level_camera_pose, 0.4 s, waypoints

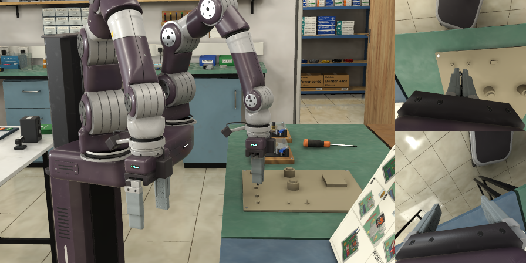R -102 391 964, 0 100 0, 41 0 91, 94. L 160 464 1379, 0 100 0, 33 0 94, 8. Base. Camera 529, 0 23 97, 100 2 0
R475598491500600500541500591094 L540616595500600500533500594008 B500500500

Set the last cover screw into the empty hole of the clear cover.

L543613620500600501460499592006
